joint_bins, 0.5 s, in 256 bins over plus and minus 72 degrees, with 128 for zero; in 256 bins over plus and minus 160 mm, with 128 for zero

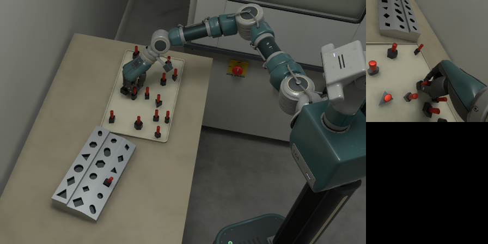R joints 79 94 -100 81 116 -36 -36, 443 -577 854, 0 0 -100, 99 13 0, 1, tips 15 34 125, 16 58 126, 6 44 74, -10 41 66, -21 39 59. Torso joints 665. Base. Camera 803 566 2213, -28 -55 -79, -94 34 10

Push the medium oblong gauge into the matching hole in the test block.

129 130 133 132 121 124 136 0 127 130 128 128 126 128 128 128 125 128 128 126 128 127 126 128 128 128 128
